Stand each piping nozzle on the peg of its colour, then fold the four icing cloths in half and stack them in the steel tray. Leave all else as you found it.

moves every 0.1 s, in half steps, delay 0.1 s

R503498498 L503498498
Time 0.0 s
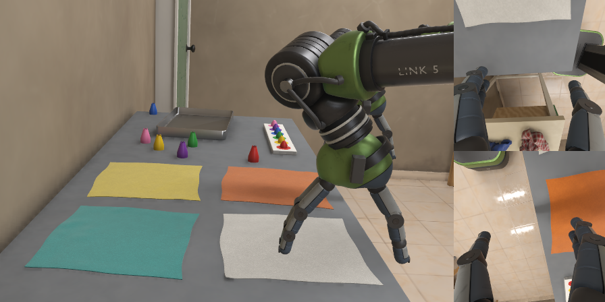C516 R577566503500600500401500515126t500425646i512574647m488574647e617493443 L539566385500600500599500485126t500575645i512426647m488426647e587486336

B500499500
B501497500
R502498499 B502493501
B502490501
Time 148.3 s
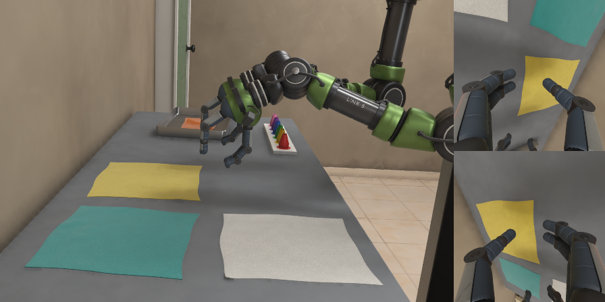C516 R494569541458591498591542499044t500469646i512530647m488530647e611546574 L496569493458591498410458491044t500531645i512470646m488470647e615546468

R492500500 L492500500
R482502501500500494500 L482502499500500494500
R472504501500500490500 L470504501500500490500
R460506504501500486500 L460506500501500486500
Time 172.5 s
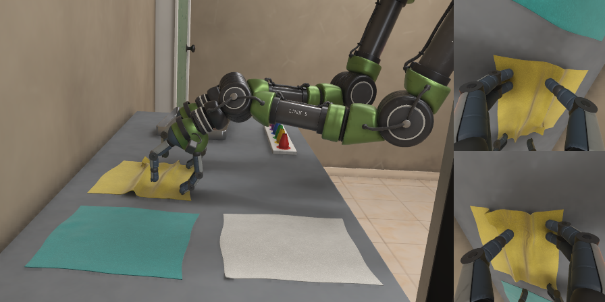C516 R470588542466594499594534498051t500465645i512534647m488534647e588541568 L470588495466594499406466492052t500535646i512466647m488466646e589540474

hold
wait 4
L502500500
R500500500 L500502500
R500502500 L500504500
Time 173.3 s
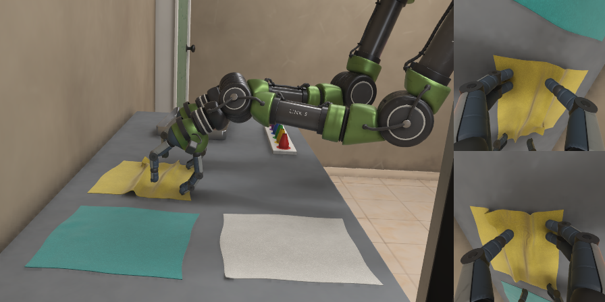C516 R470588542466594499594534498051t500465645i512534647m488534647e588541568 L470588495465594499406465492052t500535646i512466647m488466646e589540474

R500504500 L500504500
R500504500 L500504500
R500504500 L500504500
R500504500 L500504500
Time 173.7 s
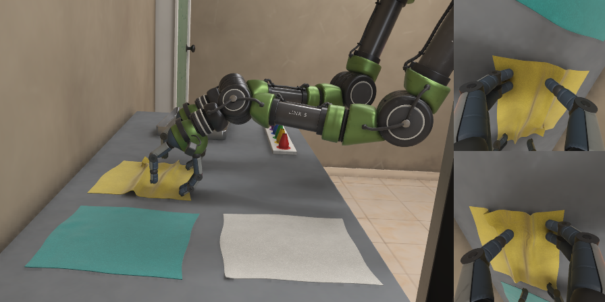C516 R470588542466594499594534498051t500465645i512534647m488534647e588541568 L470589495466594499406466492052t500535646i512466647m488466646e589540474

R500506500 L500506500
R502506500 L502506500
R504504500 L504504500
R508504500 L508504500
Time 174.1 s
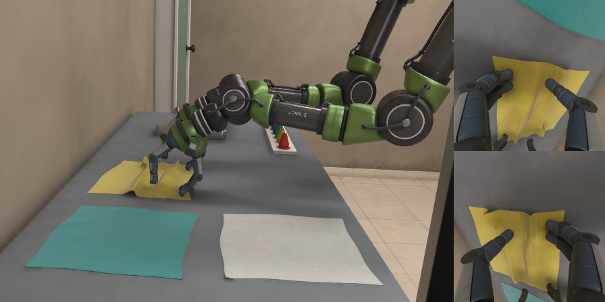C516 R470589542466594499594534498051t500465645i512534646m488534647e588541568 L470589495465594499406466492052t500535646i512466646m488466646e589540475

R512506500 L514506501
R518506501m500501500 L520506501i500499501
R522506501 L524508501m500498501
R524506501i500504501m500503500 L526508501i500495501
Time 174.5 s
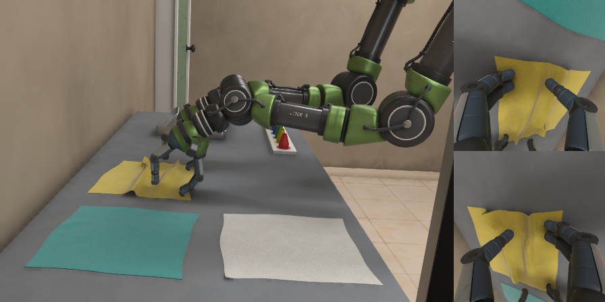C516 R470589542466594499594534498049t500465645i512531646m488531646e589541568 L471589495465594499407465492048t500535646i512470646m488469646e590540474

R526508501i500506501m500505500 L528508499i500493501m500495501
R526510501i500507501m500506501 L528510499i500492502
R526510501i500508501 L528512499i500490502m500492502
R526510501i500510502m500507502 L528512499i500489502m500491502
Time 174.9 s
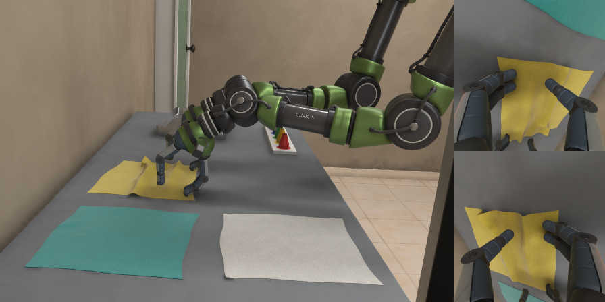C516 R473589542465594499594535498047t500465645i512529646m488530646e592542569 L474590496465594499407465492046t500535646i512472646m488471646e593541474

R528512501i500511502m500509502 L530514499i500487502m500490502
R528512501i500512502m500510502 L532514499i500486502m500488502
R530514501i500514502m500511502 L532516499i500484502m500487502
R528514501i500515502m500513502 L530518499i500483502m500485502
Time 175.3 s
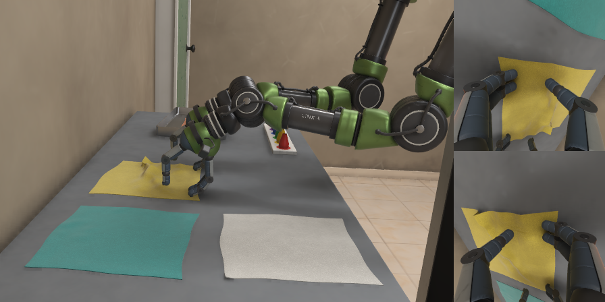C516 R476589542465594499594535497046t500465645i512528645m488529646e595543569 L477590496465593499407465492045t500535646i512473646m488472646e596542473

R526516501i500517502m500514502 L530518499i500481502m500484502
R524516501i500518502m500515502 L526518499i500480502m500483502
Ri500519502m500516502 L524518499i500478502m500482502
Ri500521502m500517502 Li500477501m500480501
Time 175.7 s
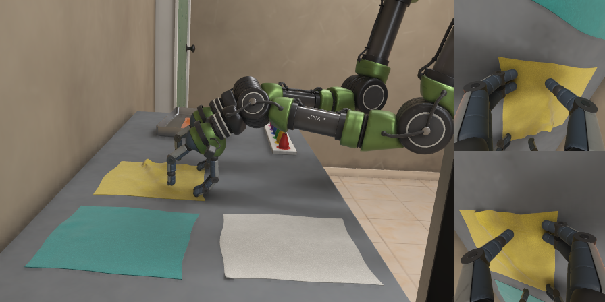C516 R479589542465594499594535498046t500465645i512528645m488529646e597543570 L480590496464593499407464492045t500535646i512473646m488472646e599543472

R514516503i500522502m500518502 Li500476501m500479501
Ri500523502m500520502 Li500475501m500478501
Ri500524502 Li500474501m500478501
Ri500525502m500521501 Li500474501m500478501
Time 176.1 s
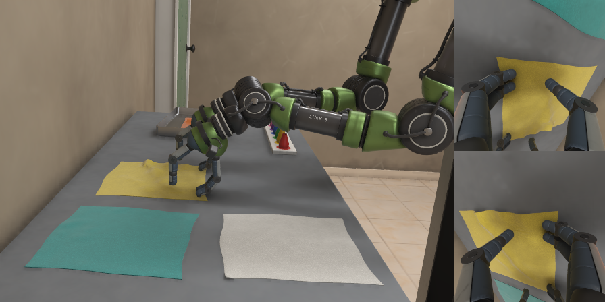C516 R479589542465594499594535498047t500465645i512529646m488530646e598544570 L480589496464593499407464492048t500535646i512470646m488469646e599543472

Ri500525501m500522501 Li500474501
R514516503i500526501 L514518499i500474501m500478502
R514512503i500526501m500521501 L514514499i500473501
R514506501i500526501m500521501 L514508499m500478502
R512498500 L514500499i500474500m500478501
R508488500500500496500t500502500i500504501m500503501 L510490498500500494500t500497499i500496500m500497500
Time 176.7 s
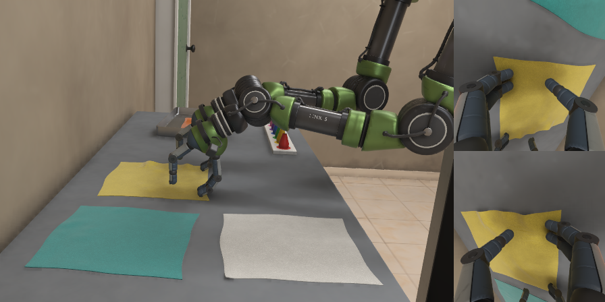C516 R479588542465594499594535498053t500465645i512534647m488536647e598544570 L481589496464593499407464492052t500535646i512465647m488465647e599543472

R502478502500500492500t500512497i500489498m500488498 L504480498500500492500t500489498i500511499m500511498
R488472502500500488500t500503500i500495499m500491499 L490474498500500488500t500497500i500509500m500505499
R472468503501500484500i500495499m500495499 L472470499501500484500i500505500m500505500
R460480502501500480500t500503501i500496500m500497500 L460478498501500480500t500498500i500502500m500503500
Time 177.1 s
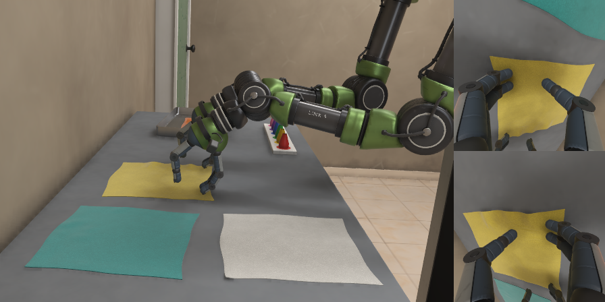C516 R480586543468595499595532498043t500472644i512532646m488532646e596544570 L481586496468595499406468492044t500528645i512467647m488468646e598543473

R452490502501500478500t500514497i500489498m500490498 L454490496501500476500t500501500i500502500m500503500
R450498502501500476500t500501500i500498500m500498500 L450498496501500476500
R450500502501500476500t500494501 L450500498501500476500
R450502502501500476500 L450500498501500476500i500501500
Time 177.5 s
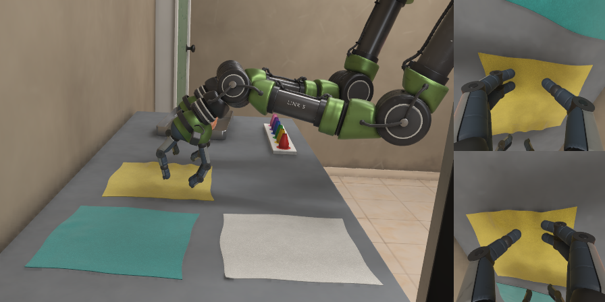C516 R473584543480598499598520498031t500479644i512526646m488527645e584540567 L474584495480598499402480492043t500530645i512469647m488470647e586539475

R450502502501500476500 L452500498501500476500
R450504504501500476500 L452504498501500476500
R452508504501500476500 L454510498501500476500
R460516502501500480500 L460518498501500480500
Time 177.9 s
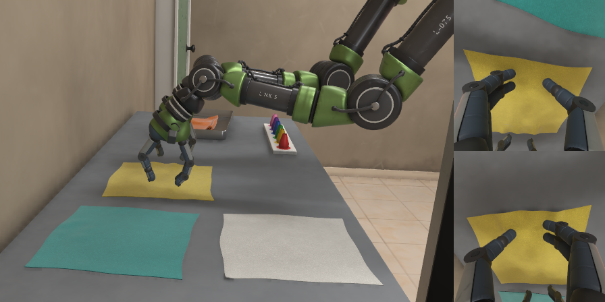C516 R465585543494600500600506498043t500469646i512530646m488530646e570533564 L466585495494600500401494492044t500530645i512470647m488470647e572532477

R470526503 L470526497501498486500
R482532501500500494500 L482530497
R492532502 L492532500
R498526500 L498526500
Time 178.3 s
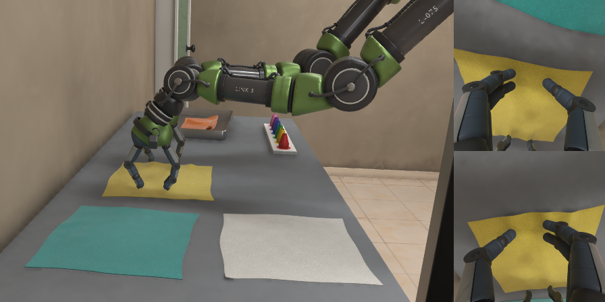C516 R459589544503600500600497498043t500469646i512530646m488530646e560526563 L460589495503600500400503491044t500530645i512470647m488470647e561524478

R502522500 L502522500
R502514500
L504512500t500502501
hold
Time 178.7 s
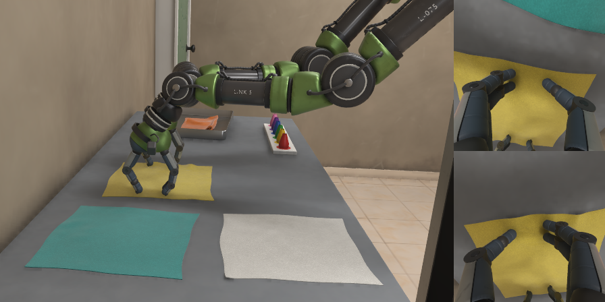C516 R458591544502600500600498498043t500470645i512530646m488530646e558525563 L460592495502600500400502491043t500530645i512470647m488470647e560523479

Rt500498500
hold
Rt500497501
Lt500503502i500501500
R504504500 L504506500t500504502
R504498500t500496502 L504498500
R504492500 L504494500
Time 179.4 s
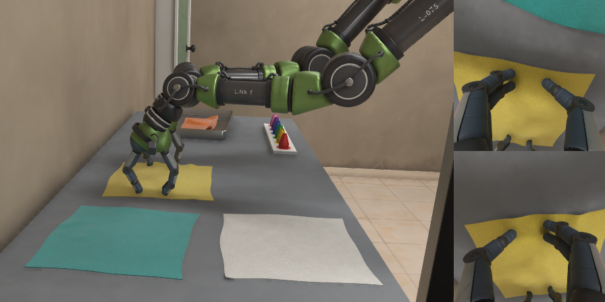C516 R458591544502600500600498498043t500470645i512530646m488530646e558525563 L460592495502600500400502491042t500529645i512470647m488470647e560523479

R506488500 L506490500t500504501
R512488500 L508490500t500504501
R520490501 L512490500t500503500
R522494501t500501499 L514494501t500499499
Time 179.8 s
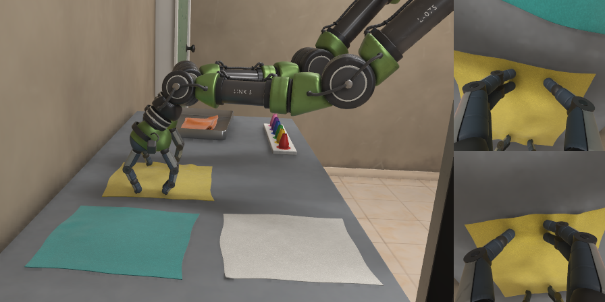C516 R458590544503600500600497498046t500467646i512530646m488530646e559526563 L460591495503600500400503491046t500533647i512470647m488470647e560524479

R520500501t500502499 L512500500t500498499
R512504500 L508504500
R508508500 L504508500
R504508500 Lt500499500
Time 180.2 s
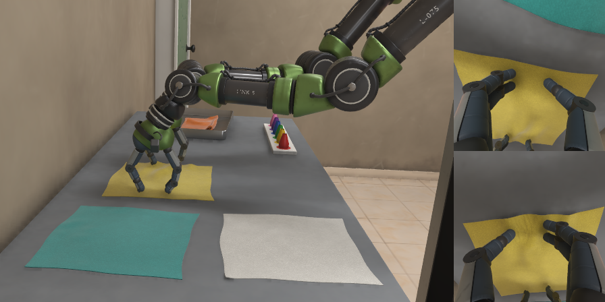C516 R461590544503600500600497498045t500468646i512530646m488530646e562528563 L462590495503600500400503491045t500532646i512470647m488470647e562525478

hold
hold
hold
hold
Rt500501500
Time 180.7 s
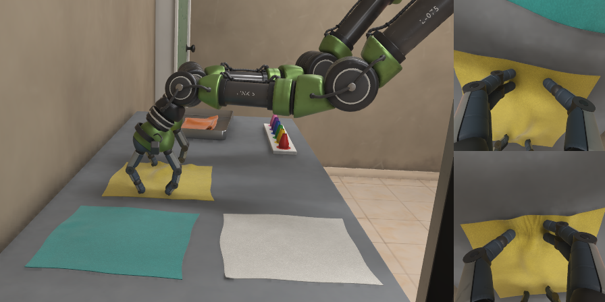C516 R461591544503600500600497498044t500468646i512530646m488530646e562528563 L462591495503600500400503491044t500531646i512470647m488470647e562525478

R502500500
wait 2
R502502500 L502502498
R502504500 L502504498
R502506500t500501500 L502508500
hold
R504506500t500501500
L504508500
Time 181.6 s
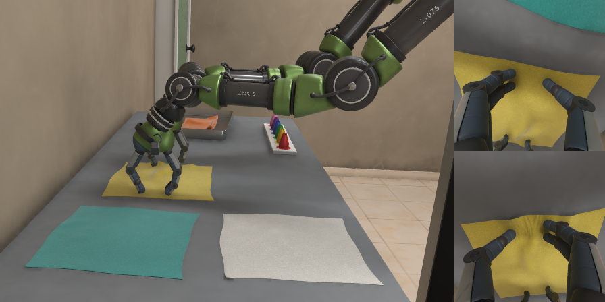C516 R461591544502600500600498498044t500469645i512530646m488530646e562528563 L462592495502600500400502491043t500530645i512470647m488470647e562524478

R504508500 Lt500501500
hold
hold
R504508500 L504508498
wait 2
L504510500
R504510500
Rt500503500i500498500m500499500 L504508500t500499500i500502500m500502500
R504508500t500508498i500494499m500494499 Lt500494499i500506499m500506499
Rt500513497i500490498m500490498 Lt500489498i500509498m500509498
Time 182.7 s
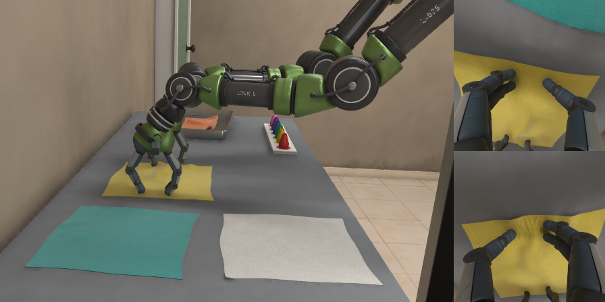C516 R461591544501600500600499498043t500470645i512530646m488530646e562527563 L462592495502600500400502491043t500531645i512470647m488470647e562524479

Rt500514497i500489498m500490498 Lt500488497i500510498m500509498
R506508500t500516496i500485497m500489498 Lt500484495i500513497m500511497
Rt500509498i500487498m500493499 L504508498t500490498i500509499m500507499
Rt500502500i500490499m500497500 Lt500497500i500506500m500504500
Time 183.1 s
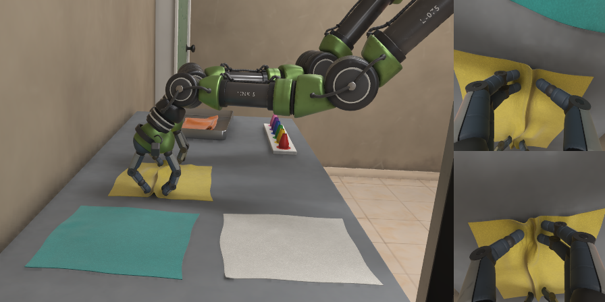C516 R462592544503600500600497498019t500485641i512525645m488518644e562527563 L462592495503600500400503491020t500517641i512478645m488481644e562524479

Rt500486505i500503502m500510503 Lt500502502m500500501
R500500500500500500500i500505503 L500500500t500504503i500504501m500498502
R500502500i500505503 Lm500499501
Rt500490502i500505502m500506501 Lt500501501
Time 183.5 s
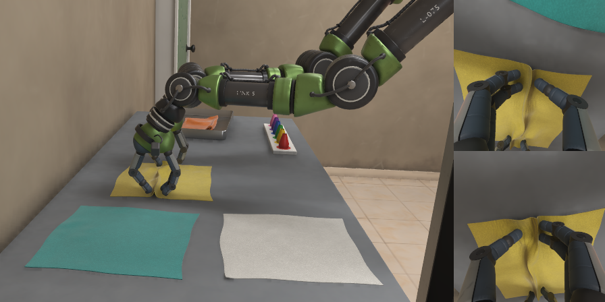C516 R462592544503600500600497498026t500480644i512524646m488522646e561527563 L462592495504600500400504491019t500517643i512478645m488483645e561524479

Rt500491501i500505501 Lt500499500i500506499m500502500
Rt500491501i500505501m500502500
Rt500491501i500506501 Lm500501500
Rm500499500 Lt500501501i500504500
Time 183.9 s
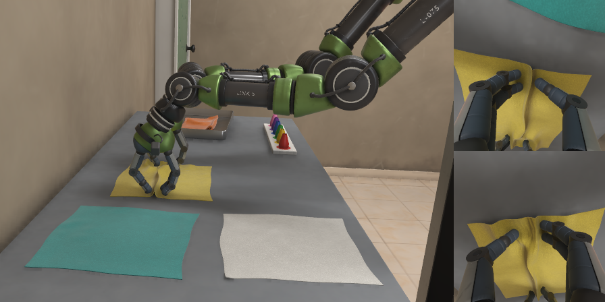C516 R462591544503600500600497498035t500474645i512525647m488527647e562527563 L462592495503600500400503491019t500517644i512479646m488483646e561524479

Li500502500m500499500
Lt500502501
Rt500494502i500505501 Li500502500m500499501
Lm500499501
hold
Ri500504500 L500504500t500502501
Rt500495501 L500506500
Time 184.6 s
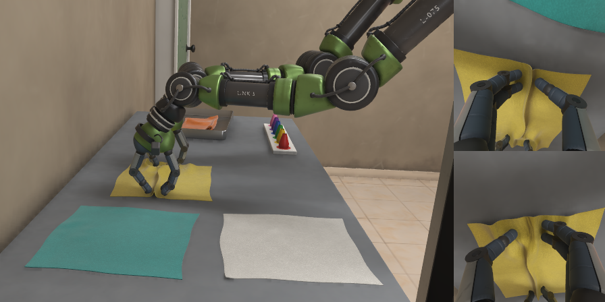C516 R462591544503600500600497498038t500472646i512528647m488526647e562527563 L462592495503600500400503491019t500518644i512480646m488482646e562524479

Ri500502500
hold
Rt500496501i500499500
hold
Ri500499500
Ri500498500 Lt500502501i500500501
Lt500499500i500501500m500501500
Rt500497501i500497499 Lt500494498i500506498m500506498
Lt500489496i500510497m500510497
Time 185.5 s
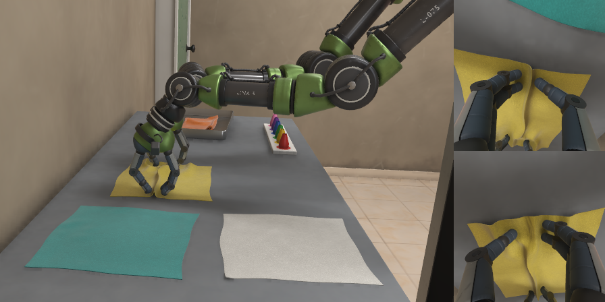C516 R462591544502600500600498498039t500471646i512529647m488526647e562528563 L462592495503600500400503491019t500517644i512480646m488482646e561524479

Ri500497499 Li500511497
Ri500499500 Lt500487494i500516495m500511496
L500506498t500491496i500513496
Lt500491497i500512497m500509497
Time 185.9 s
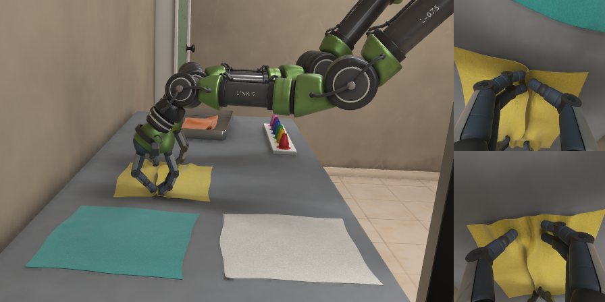C516 R462591544502600500600498498037t500472646i512527646m488526647e562528563 L462592495504600500400504491000t500505640i512488644m488492643e561524479

Lt500493498i500508498
Lt500494498m500507498
Rt500497501 Lt500496498i500507498m500506498
Lt500494498i500508498m500508498
L502506498
Lt500486492i500515494m500514493
Lt500481489i500518492m500518491
L500506498i500519492m500518491
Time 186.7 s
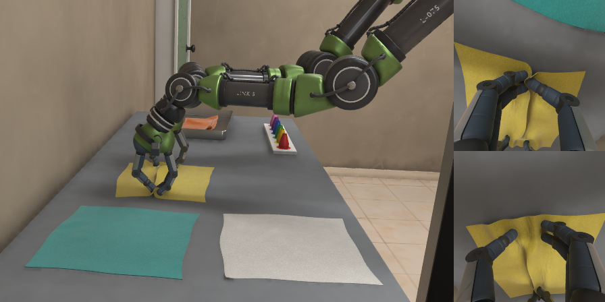C516 R462591544502600500600498498037t500472646i512527646m488526647e562528563 L462592495503600500400503491000t500505641i512490645m488492645e561524479

L500504498i500518492
Lt500482489
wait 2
R504502500
R504498500 L500500500
R502490500t500498501 L502496500
R502482500t500494500i500504500m500505500 L502490500m500518491
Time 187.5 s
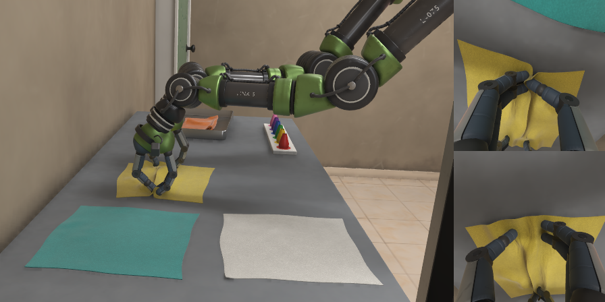C516 R462591544503600500600497498038t500471646i512527646m488526647e562528563 L462592495503600500400503491000t500504641i512491644m488493644e561524479

R502474500500500500500t500494500 L502484498
R502470500500500502500t500498499m500504500 L502480498500500502500
R504470500 L504478500
R504472500 L504478500
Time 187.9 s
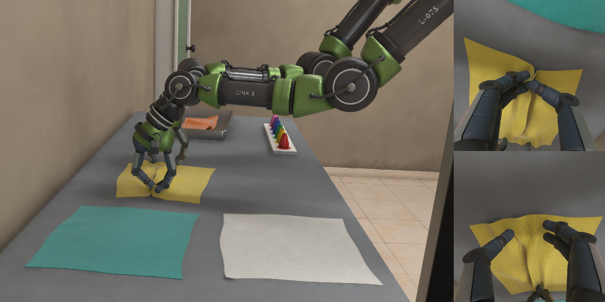C516 R462588544503600500600497498047t500466646i512530646m488530647e562528563 L462591495503600500400503491000t500504641i512493644m488493644e562525478

R502476500t500501500 L504478500500500502500
R500482500 L502480500
R500488500 L502480500
L502480500500502502500
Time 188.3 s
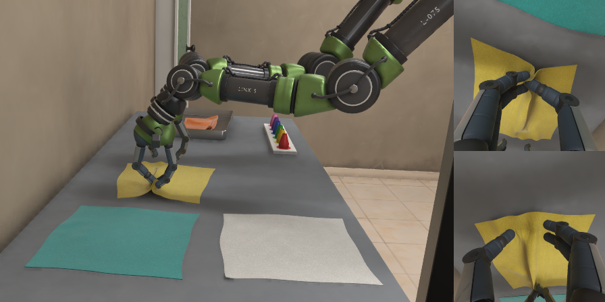C516 R462585544502600500600498498046t500468646i512530646m488531647e563528563 L462587495502600500400502491000t500504641i512493644m488493644e563526478

L502480500
L502480500
L502484500
L502488500
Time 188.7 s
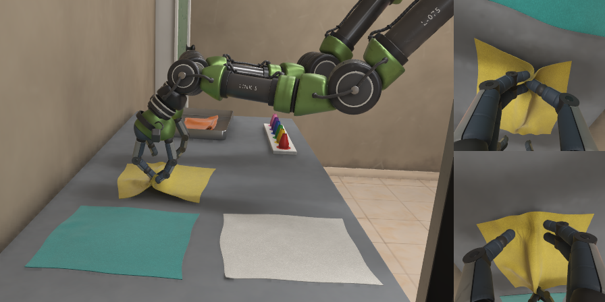C516 R462584544502600500600498498046t500468646i512530646m488531647e563528563 L462584495501600500400501492000t500504641i512493644m488493644e564526478

hold
hold
hold
R504500498500498502500t500504500i500496500m500496500
R504502498t500505500i500495500m500495500
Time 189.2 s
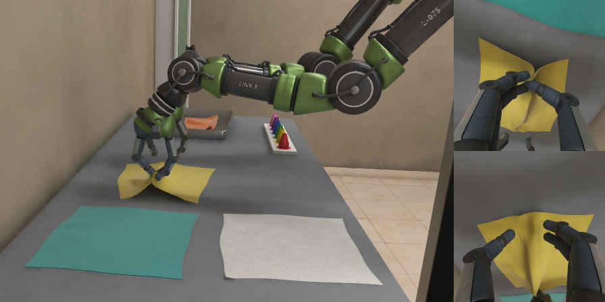C516 R462584544502600500600498498046t500468646i512530646m488531647e563528563 L462583495501600500400501492000t500504641i512493644m488493644e564526478

R504508496t500505500m500495500
R504512496t500501500i500500501m500499500
R504516496t500507498i500496499m500495499
R504516496t500502500i500498500m500498500
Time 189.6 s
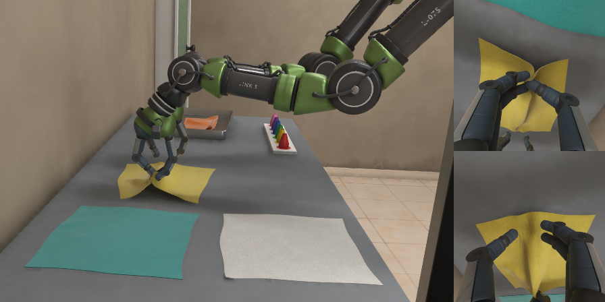C516 R462585543502600500600498499036t500473646i512526647m488526647e563529563 L462583495501600500400501492000t500504641i512493644m488493644e564526478

R504516496t500506499i500495499m500495499
R504516496500500502500t500499500i500501500m500501500
R504516498t500499500i500500501m500501500
R504514498t500498501
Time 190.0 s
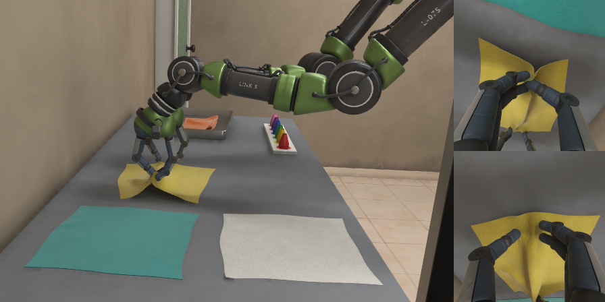C516 R462588543501600500600499499029t500477645i512523646m488523646e563529563 L462583495501600500400501492000t500504641i512493644m488493644e564526478

R502512500
R502510500
hold
hold
